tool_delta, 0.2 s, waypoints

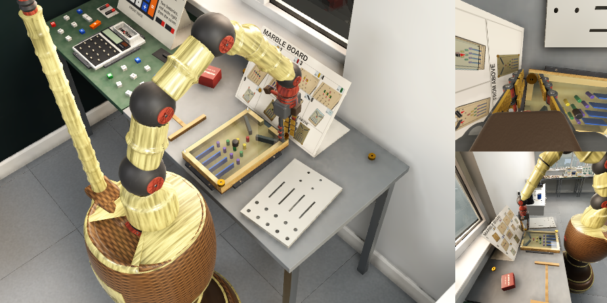R 130 1432 1260, 0 100 1, -64 1 -77, 34. Camera 1499, -4 77 64, 100 5 0

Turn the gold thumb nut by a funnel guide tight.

R500500501500500441500
